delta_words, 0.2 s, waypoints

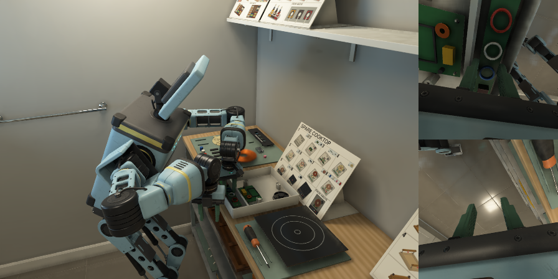R -28 704 884, 0 100 1, 99 0 -12, 44. L 58 803 1192, -1 100 0, -96 -1 -28, 33. Base. Camera 855, -2 42 91, 100 4 0

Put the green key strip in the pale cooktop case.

R right 0 tipaway 0 L down 6 tipright 1 close 11 B500500500
